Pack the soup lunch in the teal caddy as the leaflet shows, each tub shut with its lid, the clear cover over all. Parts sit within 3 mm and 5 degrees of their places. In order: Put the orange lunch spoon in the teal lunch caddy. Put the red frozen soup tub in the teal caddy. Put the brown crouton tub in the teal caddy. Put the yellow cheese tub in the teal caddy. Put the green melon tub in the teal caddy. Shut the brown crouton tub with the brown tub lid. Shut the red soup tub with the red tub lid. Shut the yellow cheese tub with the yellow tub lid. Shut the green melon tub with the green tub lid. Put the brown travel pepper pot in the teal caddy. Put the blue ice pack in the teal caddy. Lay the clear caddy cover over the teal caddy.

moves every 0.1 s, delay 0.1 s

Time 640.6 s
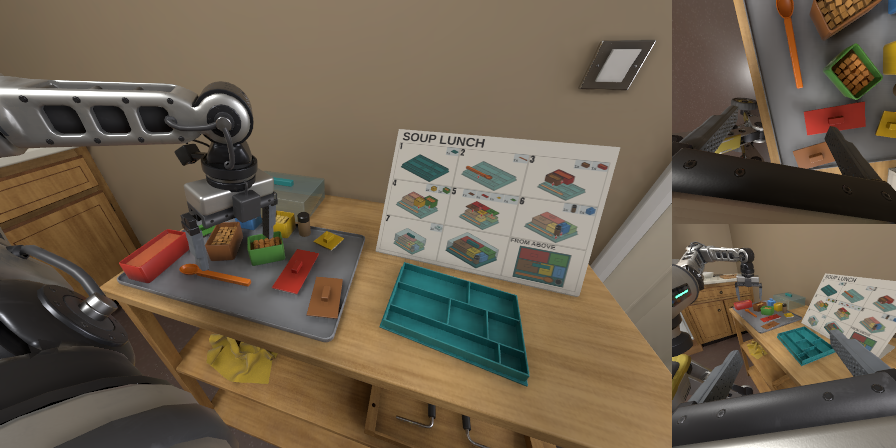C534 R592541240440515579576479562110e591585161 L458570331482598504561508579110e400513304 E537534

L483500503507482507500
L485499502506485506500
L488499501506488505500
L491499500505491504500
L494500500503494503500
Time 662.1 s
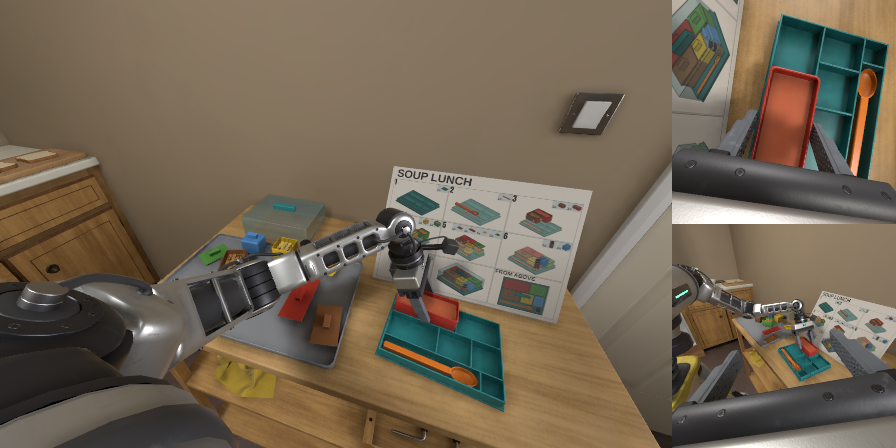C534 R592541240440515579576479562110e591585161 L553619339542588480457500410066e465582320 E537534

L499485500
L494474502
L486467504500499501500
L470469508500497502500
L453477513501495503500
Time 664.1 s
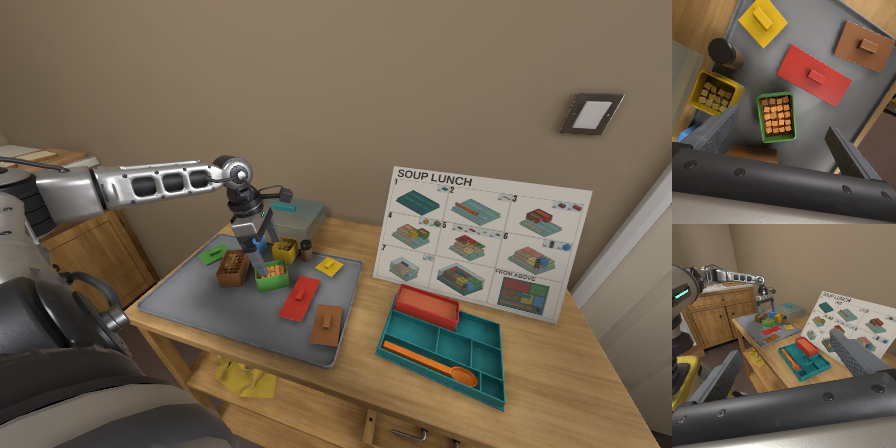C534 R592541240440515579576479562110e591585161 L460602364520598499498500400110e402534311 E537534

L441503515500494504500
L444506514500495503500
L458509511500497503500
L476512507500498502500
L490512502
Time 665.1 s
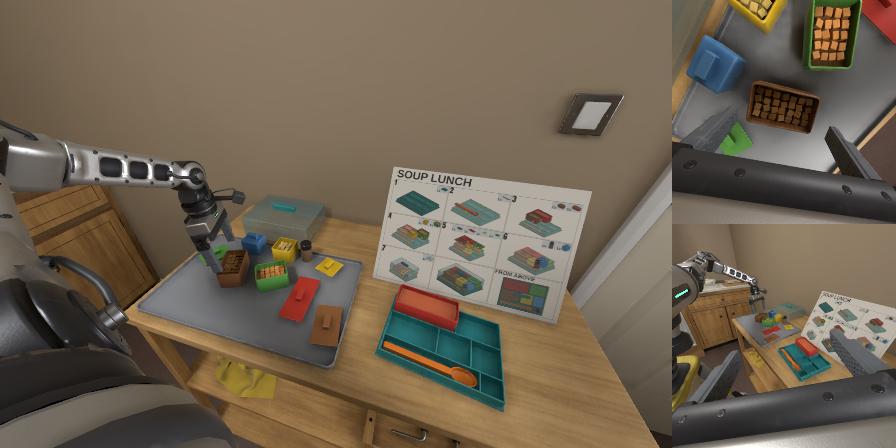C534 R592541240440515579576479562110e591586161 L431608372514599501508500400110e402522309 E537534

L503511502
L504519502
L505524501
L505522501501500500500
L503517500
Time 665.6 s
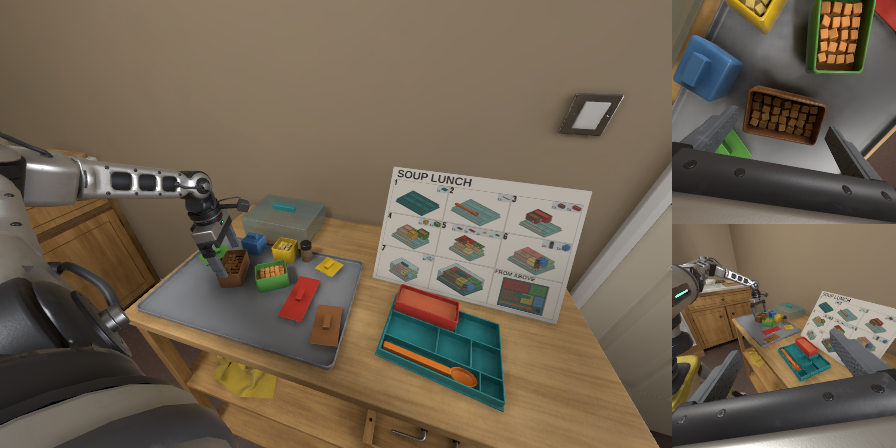C534 R592541240440515579576479562110e591586161 L432615372514599501508500400110e402530311 E537534

L502510500
L501505500
L501502500500501500484
hold
hold
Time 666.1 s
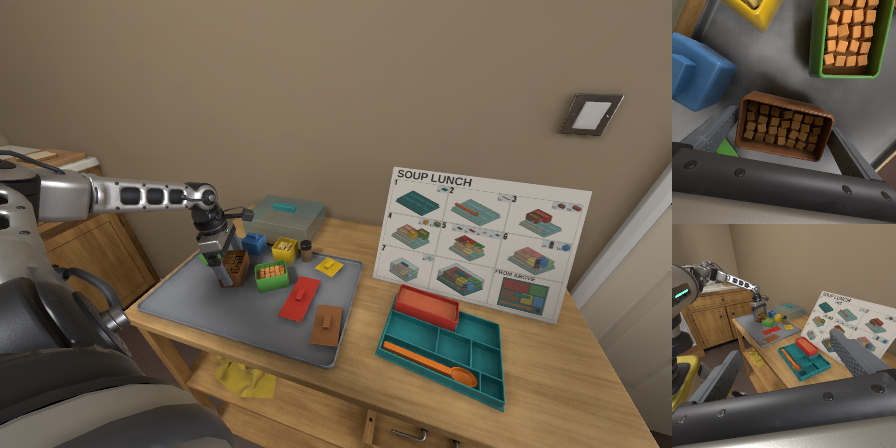C534 R592541240440515579576479562110e591586161 L433620372514599501508500400098e401534311 E537534

hold
L500494500500500500494
L500485500
L506474499500502500500
L516464496500508500500
L530463493499515500500
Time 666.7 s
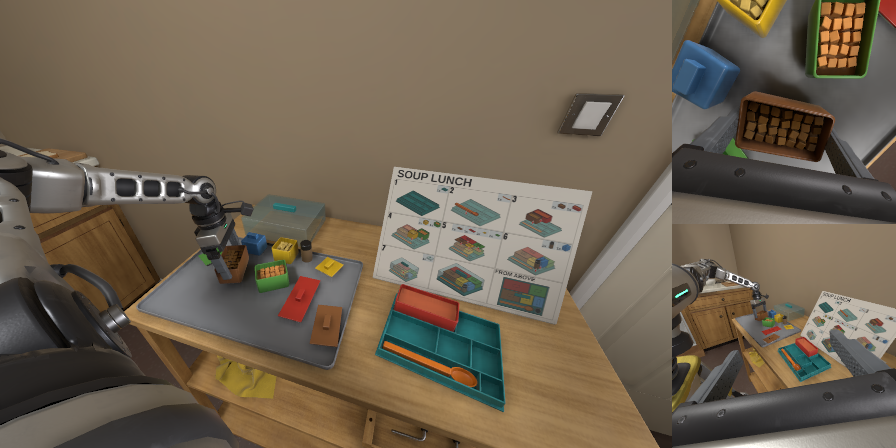C534 R592541240440515579576479562110e591586161 L434614372514599501506501400098e402530311 E537534

L544471489499520500500
L549482488499523500500
L545489489500522500500
L542494491500521500500
L547497490500524500500
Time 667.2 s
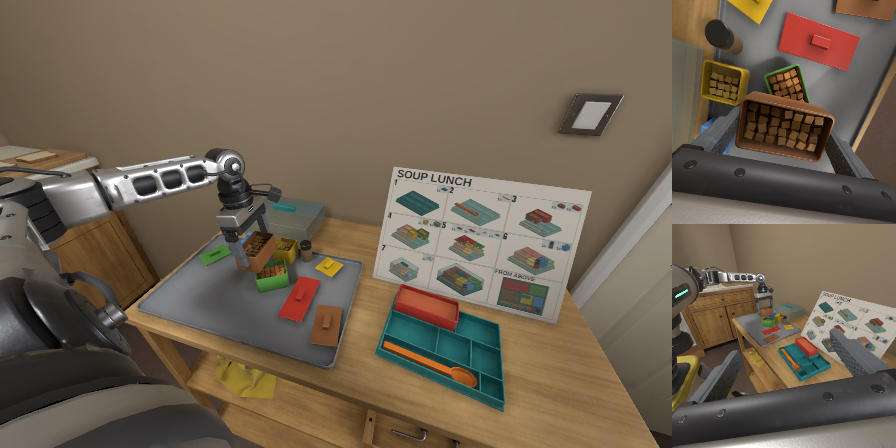C534 R592541240440515579576479562110e591586161 L455601367513599496471500404098e403545312 E537534

L555499487500529500500
L558499486500533500500
L557499486500534499500e540514522
L555500485500534499500e537500522
L554501484500534499500e537494521
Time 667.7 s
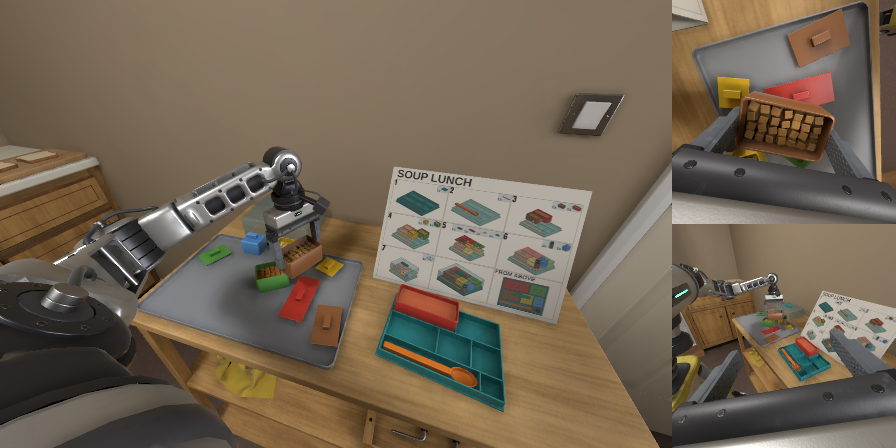C534 R592541240440515579576479562110e591585161 L483599360509599490426500433098e423562323 E537534

L555500483499533500500e540493519
L555500481499533500500e545494517
L555500479500533499500e546493514
L555500476500532499500e548491511
L553500471500530499500e547489508
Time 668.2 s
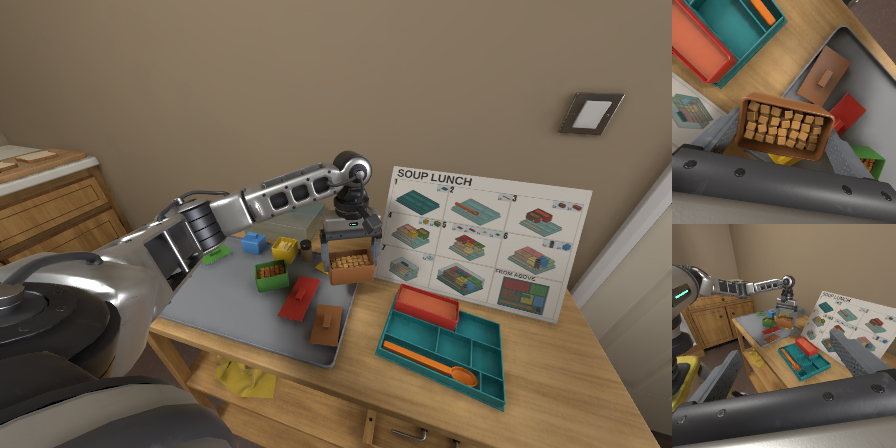C534 R592541240440515579576479562110e591585161 L512599350501599486401499490098e446559332 E537534

L550500465500528500500
L544502461500525500500
L538506461500520499500e536495498
L528510469500513499500
L515513482500506500500
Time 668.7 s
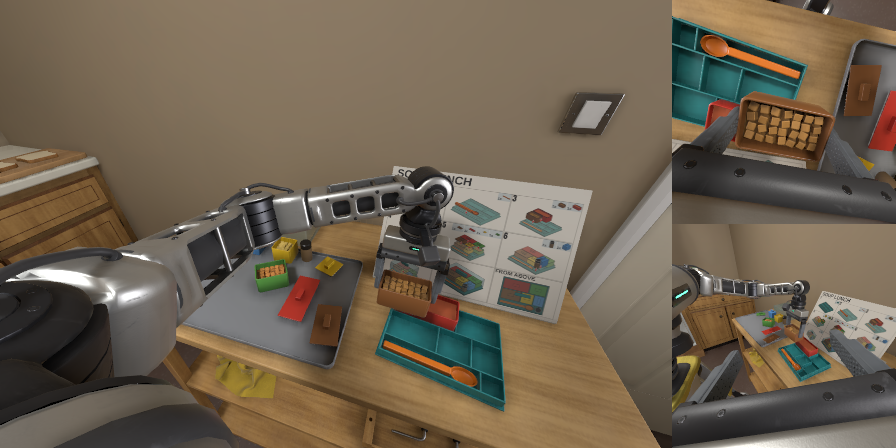C534 R592541240440515579576479562110e591585161 L538601332494599488407499538098e469556333 E537534

L505512493499502500500
L501506498
hold
hold
hold
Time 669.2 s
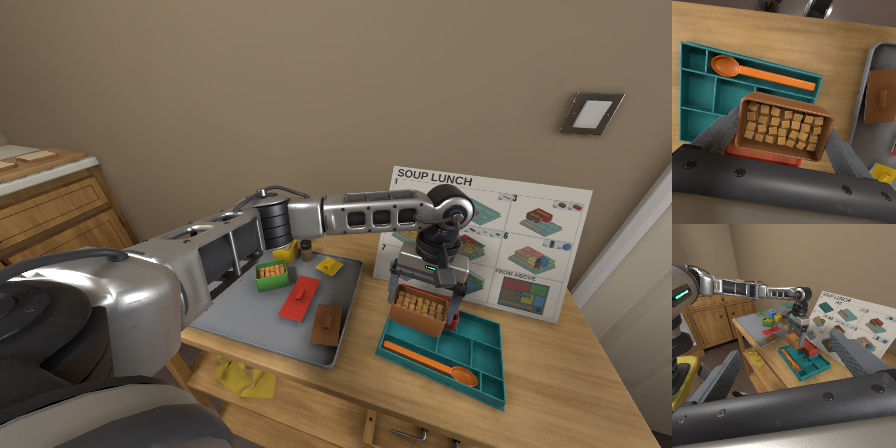C534 R592541240440515579576479562110e591585161 L542605327494599487410500543098e473557332 E537534

L500505500501500500500
L501512500501500499500
L501521500501500499500
L500526500
L500523500
L500517500
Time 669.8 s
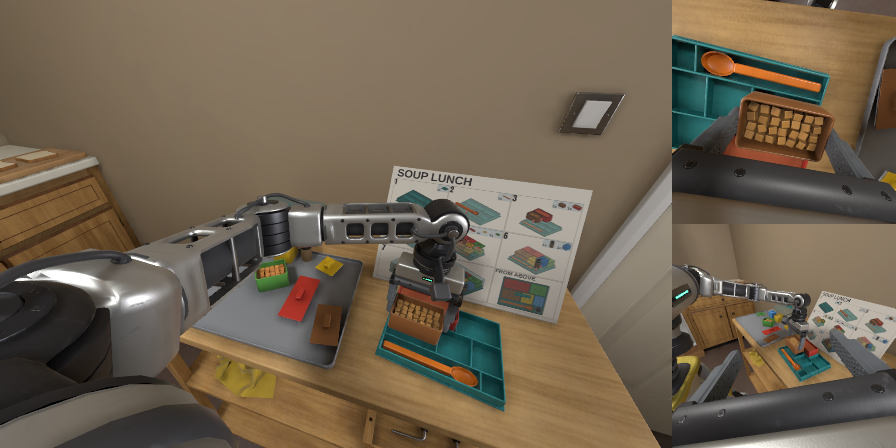C534 R592541240440515579576479562110e591585161 L542613327495599489410500543098e473560331 E537534

L500513500
L500511500
L500507500
hold
hold
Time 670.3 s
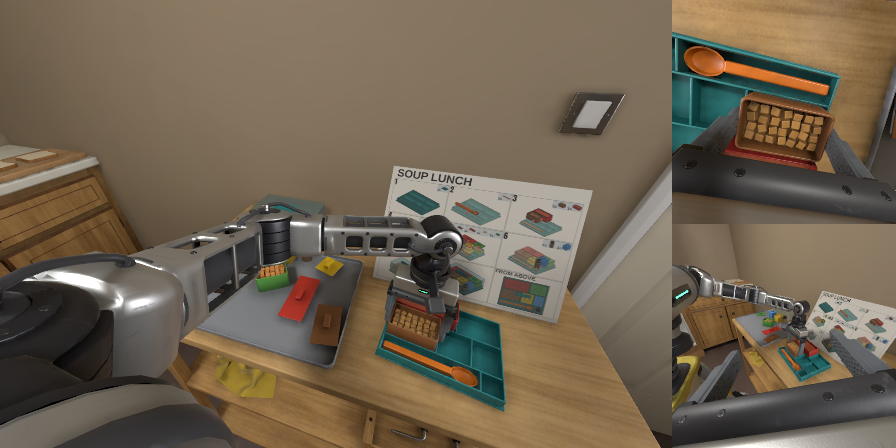C534 R592541240440515579576479562110e591585161 L542619327495599488410500543098e473563331 E537534

L500500500500500500500
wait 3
L500500500500500500510
L500500500500500500509
hold
hold
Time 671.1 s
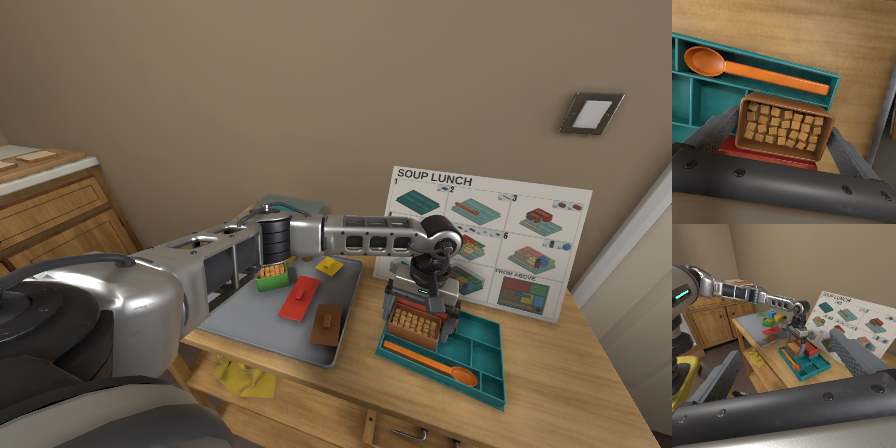C534 R592541240440515579576479562110e591585161 L542619327495599488410500544108e473562331 E537534

hold
L500493500
L500484500
L496473503500498500500
L490466507500496501500
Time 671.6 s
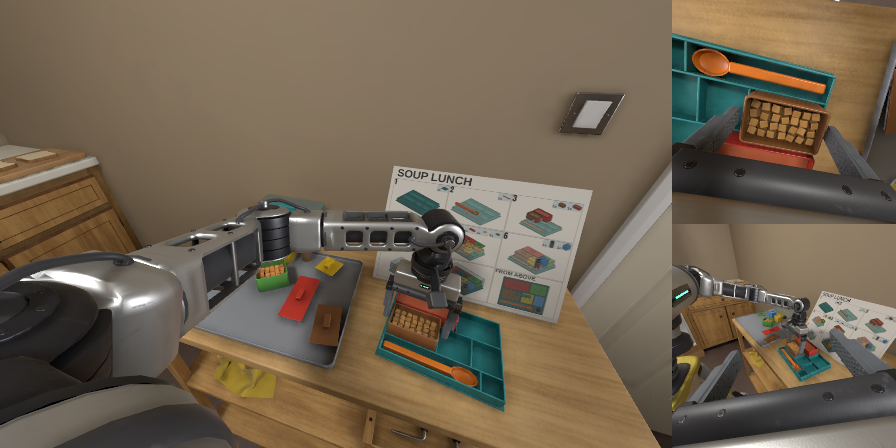C534 R592541240440515579576479562110e591585161 L542615327495599488410500543107e472561331 E537534

L477467517499490501500
L464474526497483501500
L455483533495476501500
L452490535495472501500
L452496536495470501500
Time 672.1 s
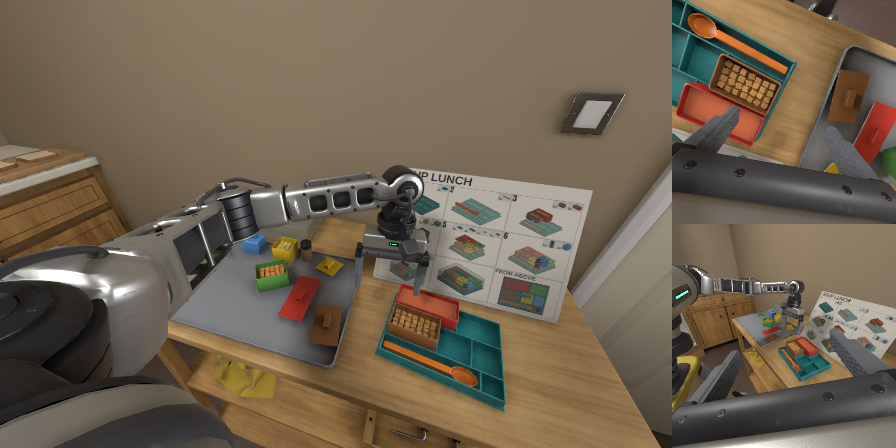C534 R592541240440515579576479562110e591585161 L525601339498598483401500515107e458555335 E537534

L453498536494468500500
L454499535494467499500
L456500534494467498470
L457500534495467498500
L457499536495467497500
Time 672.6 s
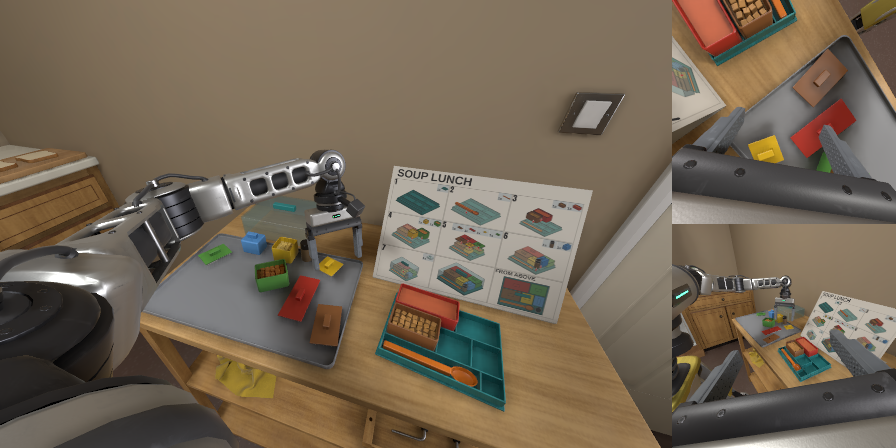C534 R592541240440515579576479562110e591585161 L500600358513596474410500456080e436552332 E537534

L455499537496468496500
L454500538496468496500
L453501538497470496500
L453501539498472496500
L456504537499477497500
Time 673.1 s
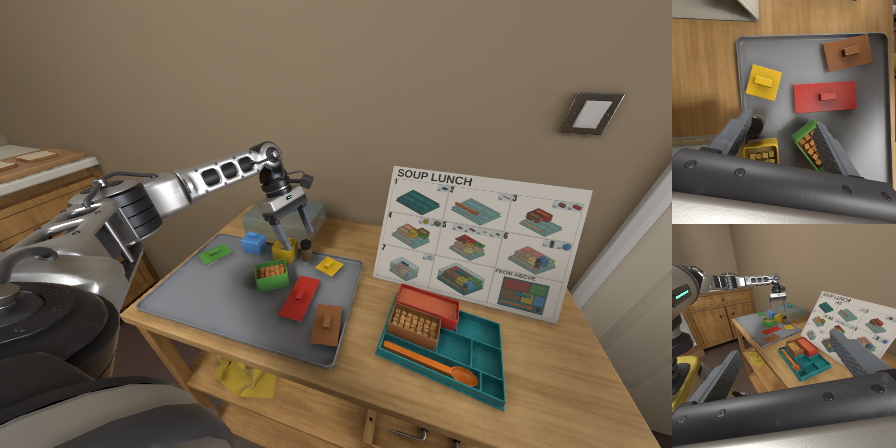C534 R592541240440515579576479562110e591585161 L476600378533592481449500414077e422549327 E537534

L461507534499482498500
L475510524499489498500
L490512512500495499500
L499510504
hold
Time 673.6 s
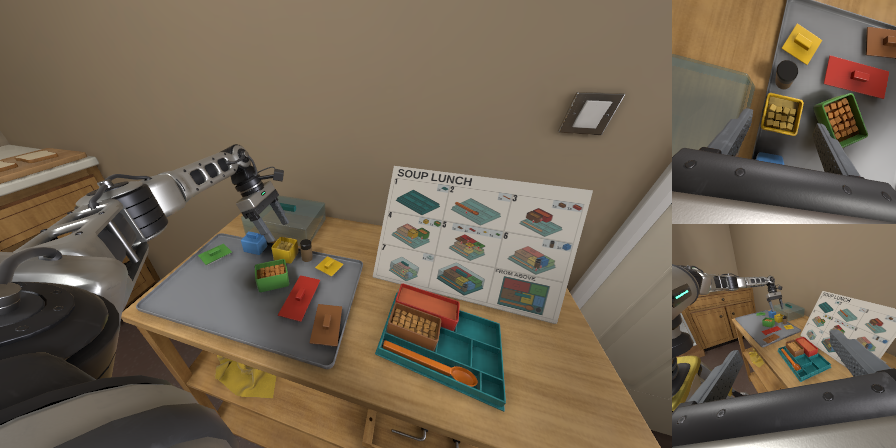C534 R592541240440515579576479562110e591585161 L462605391541590488472500404077e424550327 E537534

hold
hold
L505508498
L510516497
L513522496500501501500
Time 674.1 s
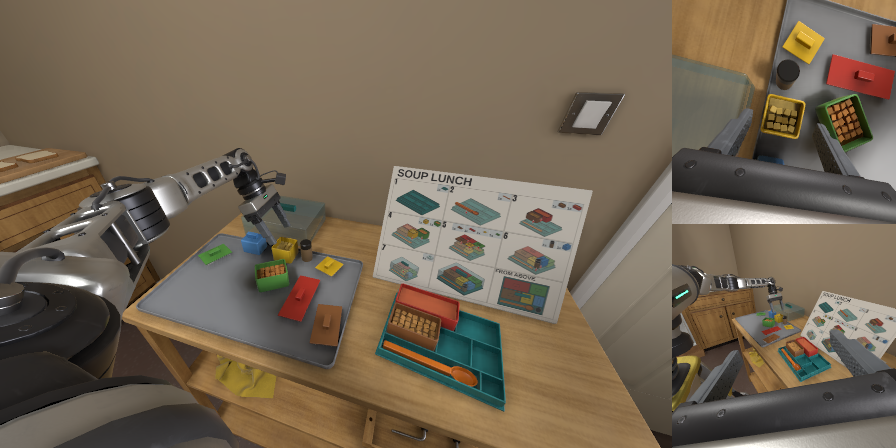C534 R592541240440515579576479562110e591585161 L464607391541591488471500404077e424551327 E537534

L513524496
L511520496
L507514498
L504507499
L501503500500500500477
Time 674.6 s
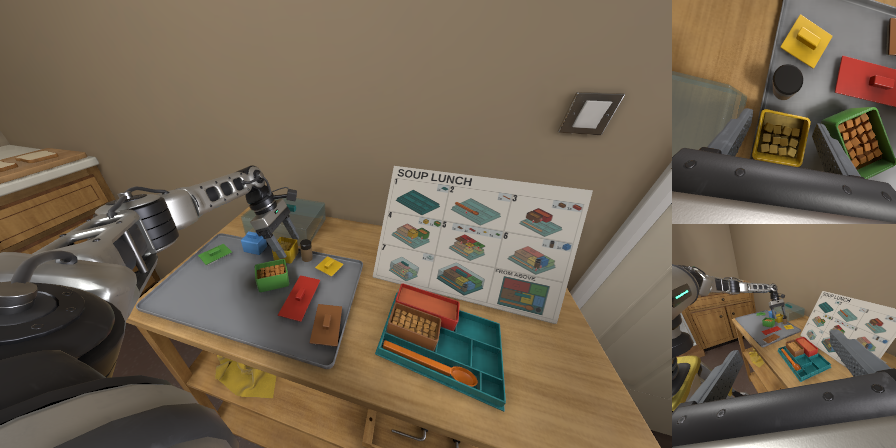C534 R592541240440515579576479562110e591585161 L469617389540591488471500404077e427555327 E537534

L500500500
L500500500
hold
L500498500
L500489500500500500494
L500478500
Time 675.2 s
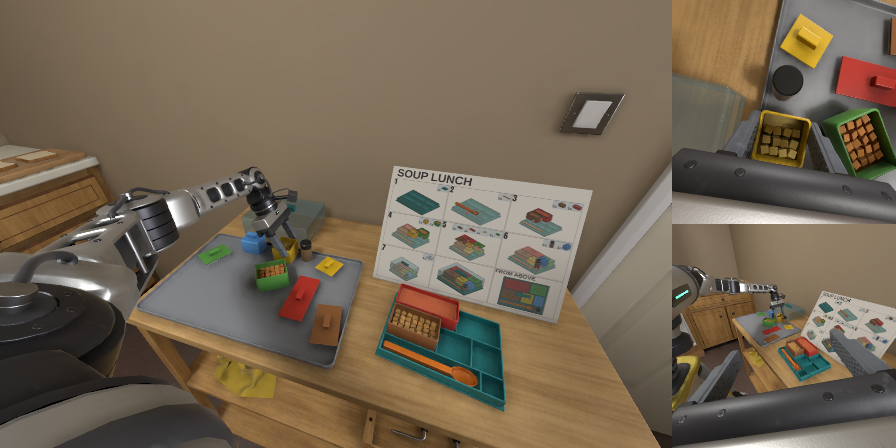C534 R592541240440515579576479562110e591585161 L469617389540591488471500404058e427555327 E537534

L501465499
L504457496
L511462486
L520474475500501500500
L532488464499502499500
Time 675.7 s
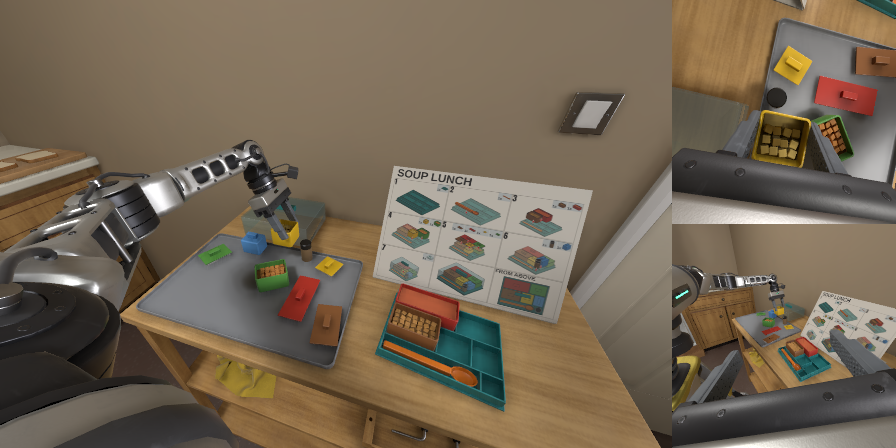C534 R592541240440515579576479562110e591585161 L472599385539591489471501404058e421549326 E537534

L541497457499502499500
L547500454499502500500
L550500455500503500500
L552501458500503499500e512504507
L553501460499503499500
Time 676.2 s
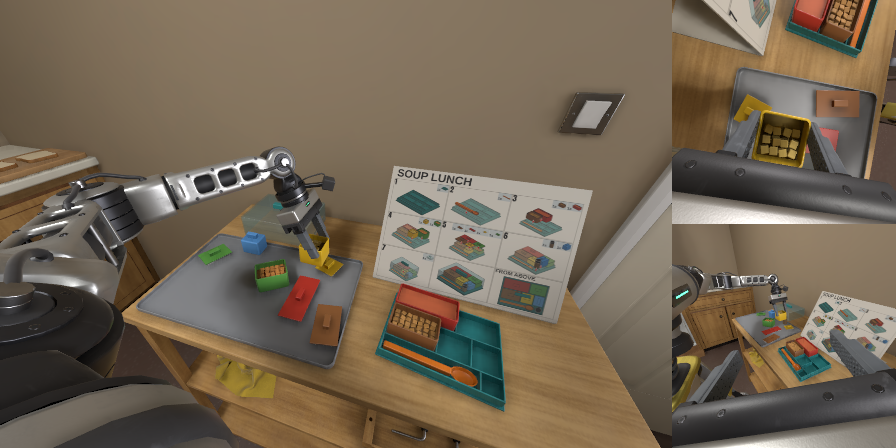C534 R592541240440515579576479562110e591585161 L495597362539591487467501406058e417548324 E537534

L554500461499503500500
L555500462500503500500
L555500463500503500500
L555500464500503499500
L556500465500503499500
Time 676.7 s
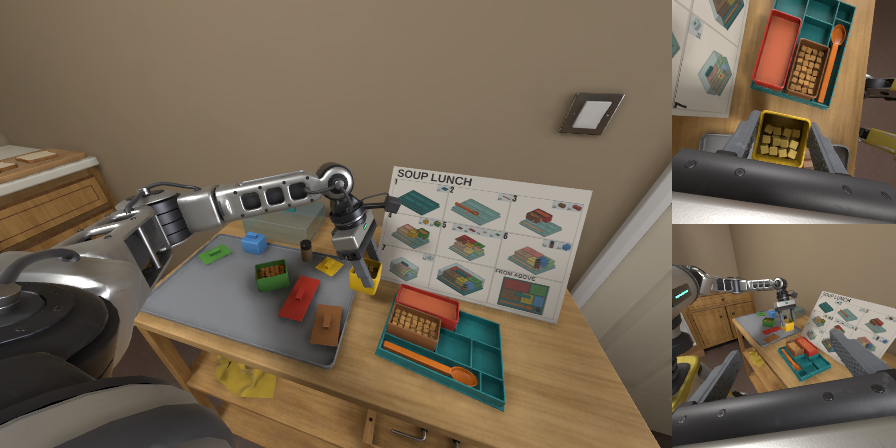C534 R592541240440515579576479562110e591585161 L524598341538591484461500408058e432554330 E537534

L556500465500502500500
L556500465500502500500
L555501465500502500500
L551503467500502500500
L544506472
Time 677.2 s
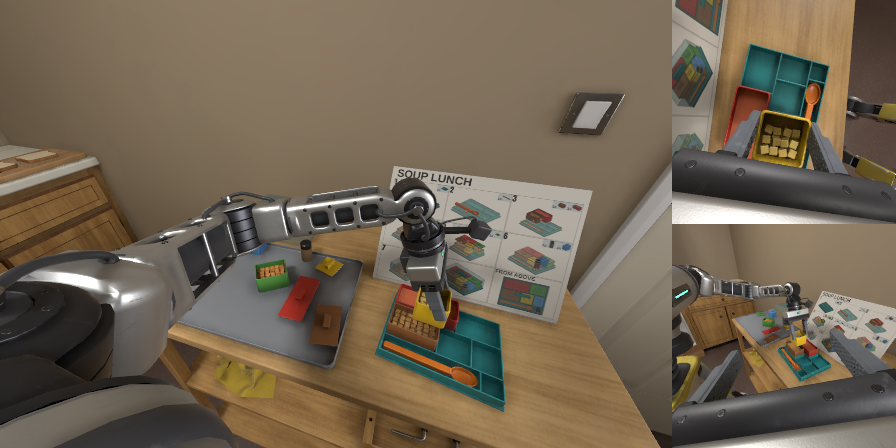C534 R592541240440515579576479562110e591585161 L554598322537591482458499409058e460560333 E537534

L529512482501501499500
L514515492
L503511498
hold
hold
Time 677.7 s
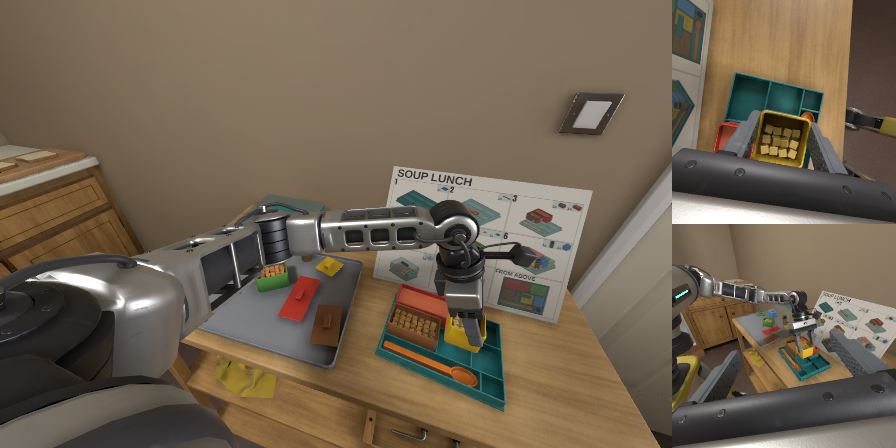C534 R592541240440515579576479562110e591585161 L565603316538591482456501410058e473563330 E537534

hold
L499505500
L499512500499500501500
L499520500
L500525499
L500523500
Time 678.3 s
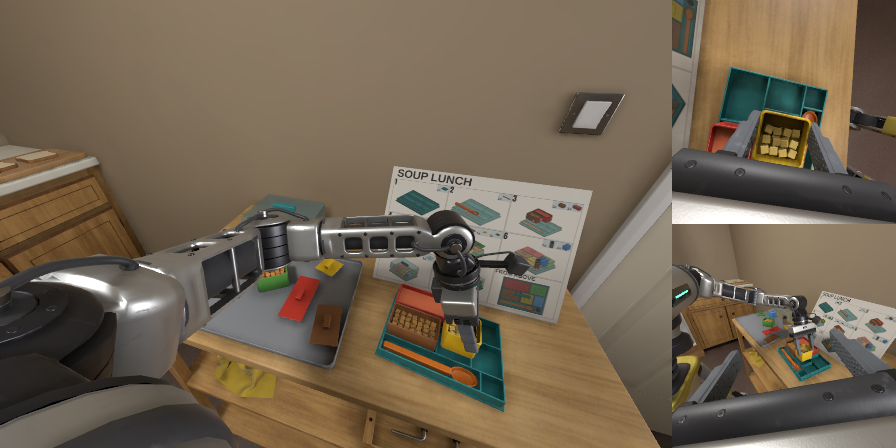C534 R592541240440515579576479562110e591585161 L564610316537591481456499410058e472565330 E537534

L500517500
L499513500
L499511500
L500506500
L500502500
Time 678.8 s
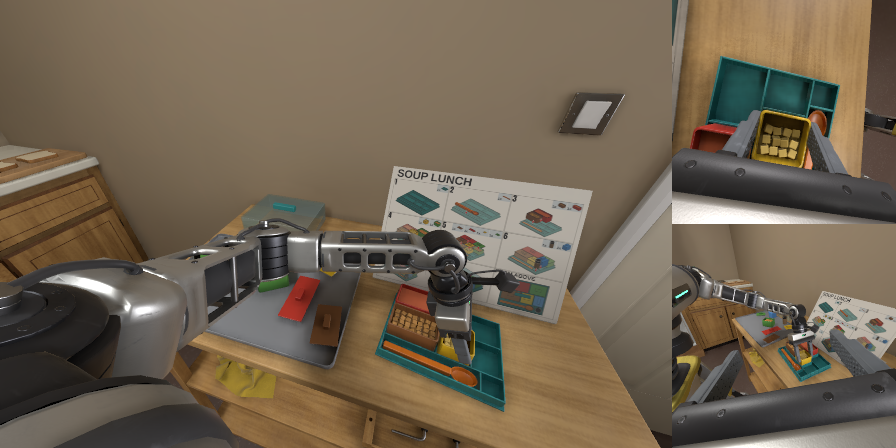C534 R592541240440515579576479562110e591585161 L564618316537591482456500410058e472569328 E537534

hold
hold
L500500500500500500500
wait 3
L500500500500500500510
L500500500500500500509
hold
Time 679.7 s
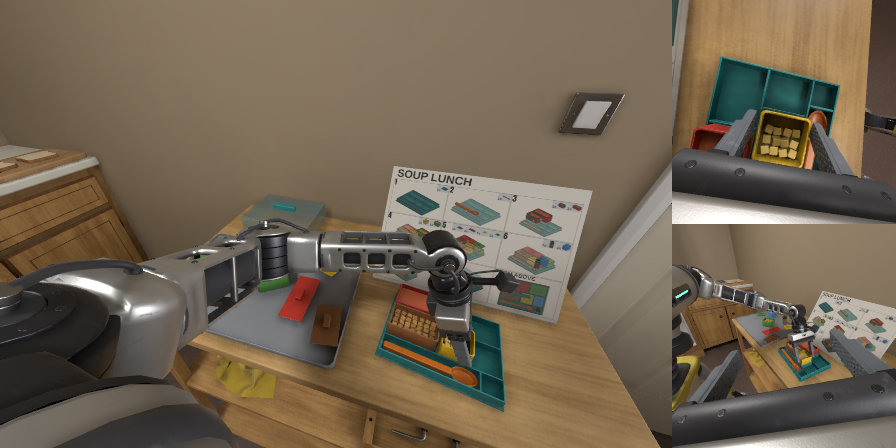C534 R592541240440515579576479562110e591585161 L564618316537591482456500410068e472569328 E537534

hold
L500497500
L500488500
L496478502500499500500
L486470506500498500500
L472469511500496500500
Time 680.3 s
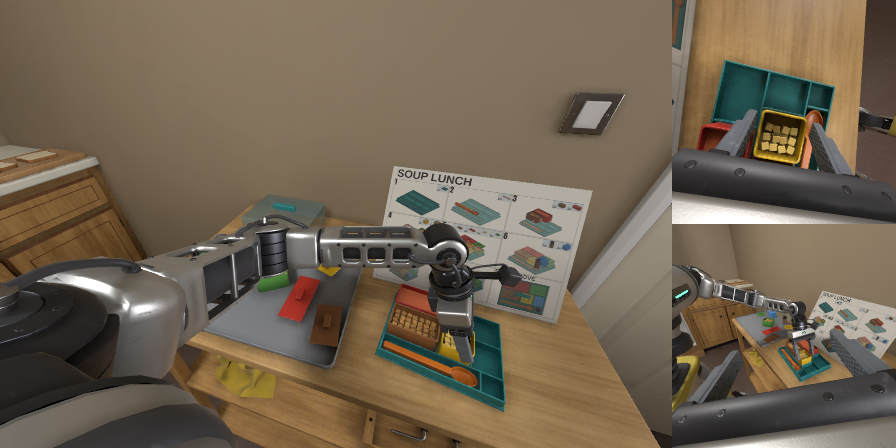C534 R592541240440515579576479562110e591585161 L564613316537591482457500410067e471567329 E537534

L456475518500494500500
L445485523499491500500
L440493525499489499500
L440496525499488499500
L439499525499487499500
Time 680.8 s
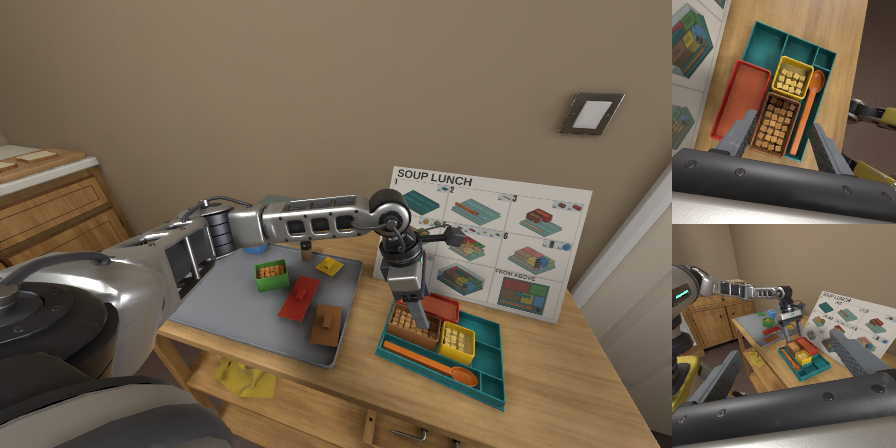C534 R592541240440515579576479562110e591585161 L540602326540591487470500405067e446561332 E537534

L439500525499486499510
L439500525500486499500
L440500525500486500500
L439500526500486500500
L439500526500486499500
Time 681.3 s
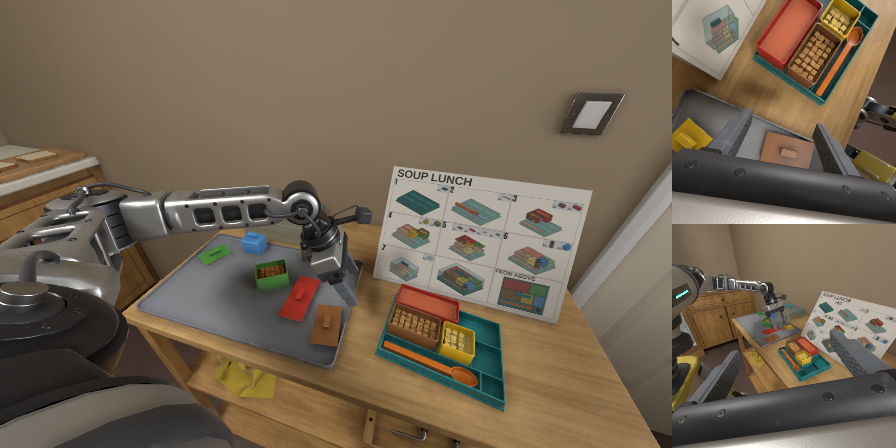C534 R592541240440515579576479562110e591585161 L508601340544590498495500400077e414549321 E537534

L439500526500486499500
L439501526500487499500
L439501526500488499500
L440503525500489500500e486477477
L444505524500491500500
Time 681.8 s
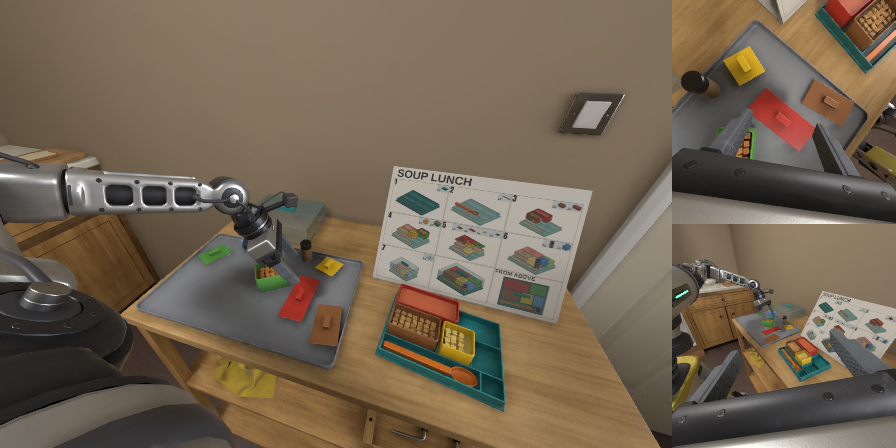C534 R592541240440515579576479562110e591585161 L475601354545589509519500402077e397529305 E537534

L456508522501494499500
L475512515500497500500
L491513508500498501500
L498508503
hold
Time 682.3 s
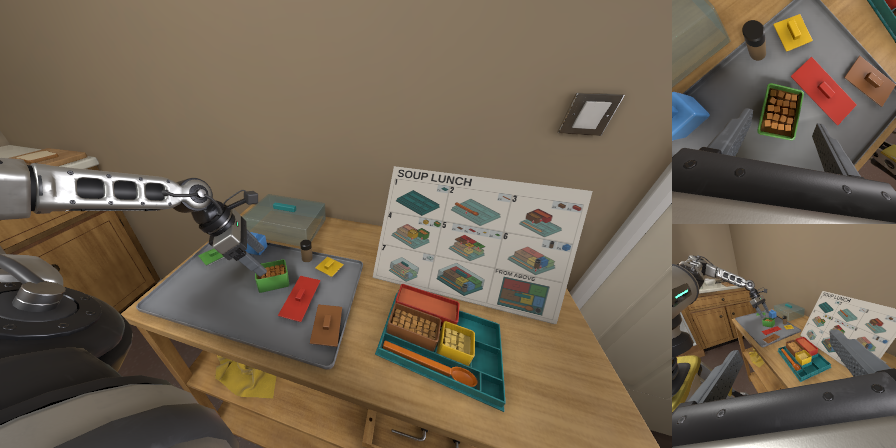C534 R592541240440515579576479562110e591585161 L456606363545588513529500404077e395527302 E537534

hold
hold
L504508502
L509516503500501499500
L513522504
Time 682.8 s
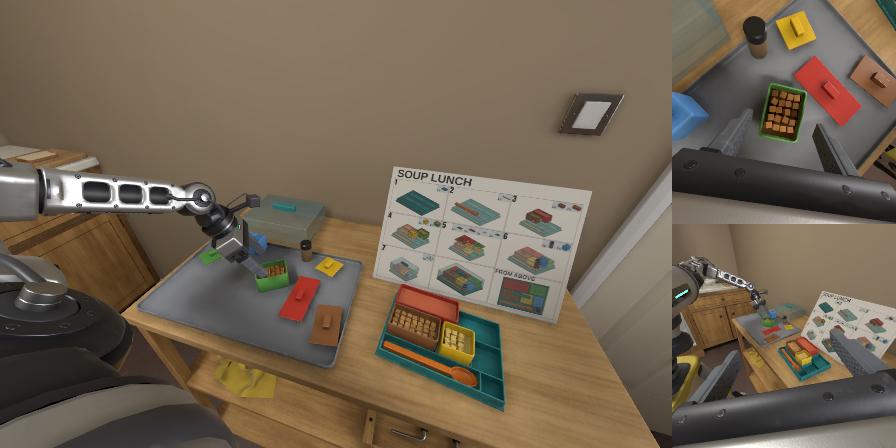C534 R592541240440515579576479562110e591585161 L457609364544589514529500404077e396528303 E537534

L513523505
L510520503
L507514502
L504507501
L502503501501500500477
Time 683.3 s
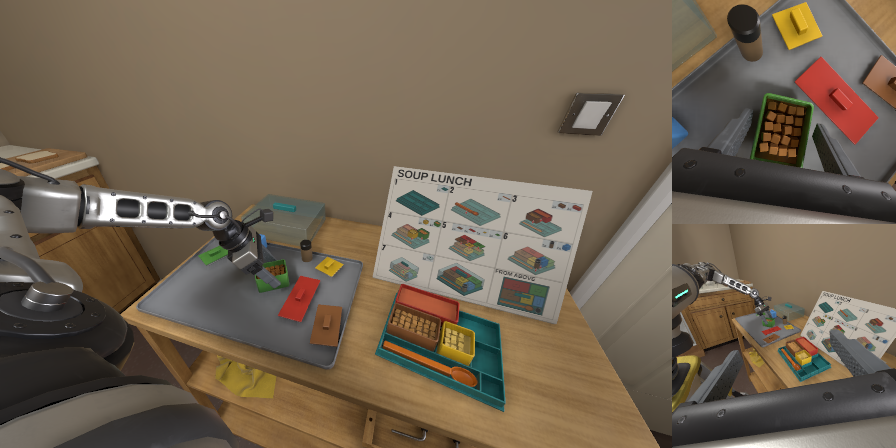C534 R592541240440515579576479562110e591585161 L463619366545588513529499404077e399534308 E537534

hold
hold
hold
L500498499
L500490499500500500494
L502480500
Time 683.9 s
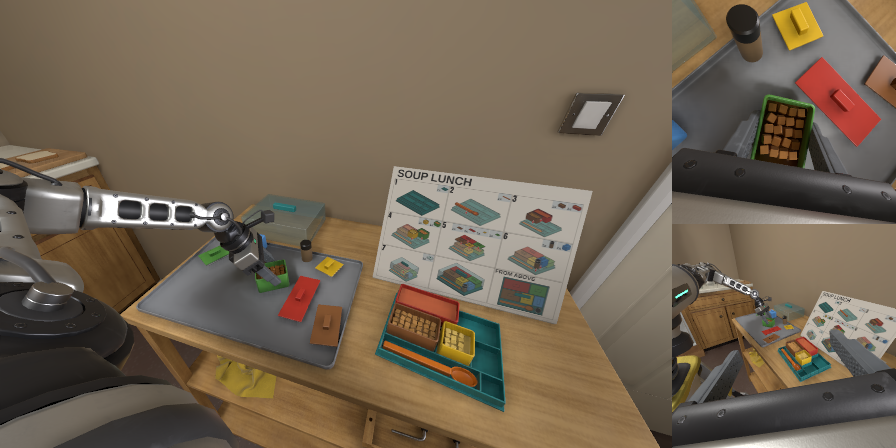C534 R592541240440515579576479562110e591585161 L463619365545588514529500404058e399535308 E537534

L510469498500502500500
L520462494500504500500
L535465488500506500500
L548473484500508500500
L556483482499509500500
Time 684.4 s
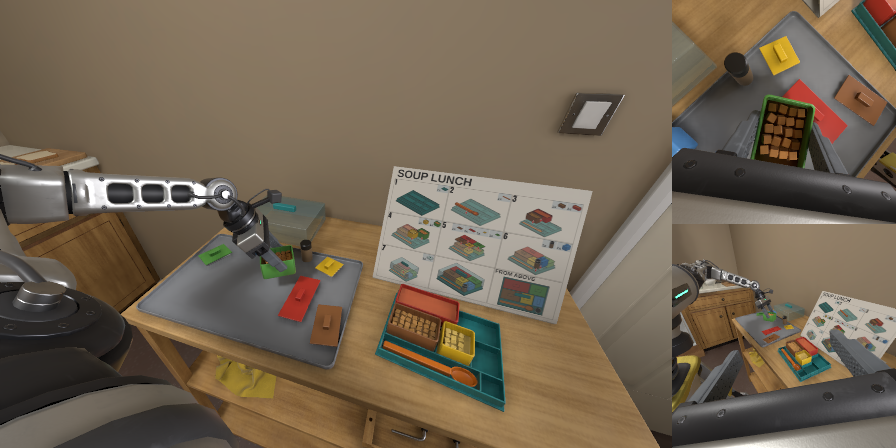C534 R592541240440515579576479562110e591585161 L471603363546588512524500403058e398532307 E537534

L559490481500510500500
L560496480500512500500
L559498480500512500500e535528528
L559499480500512499500e538525526
L559499480500513499500e544523525
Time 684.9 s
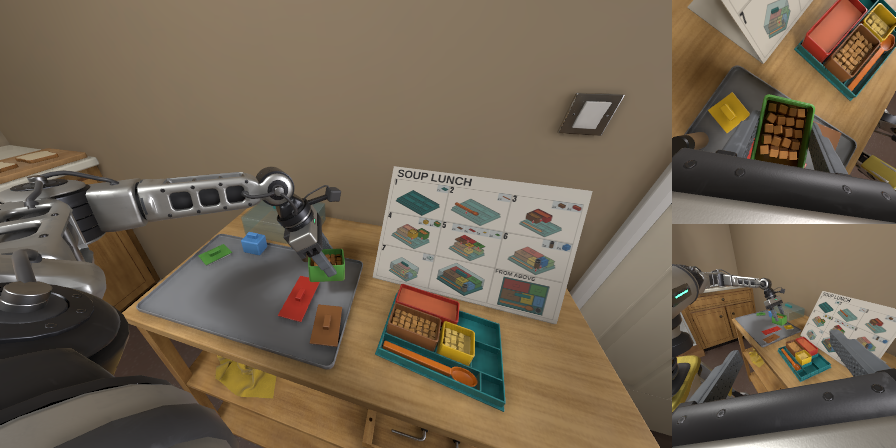C534 R592541240440515579576479562110e591585161 L502598352546589502504500400058e412546320 E537534

L559500480500513500500e549522523
L559500481500512500500e553518520
L559500480500512500500
L558500480500512499500
L558500480500512499500
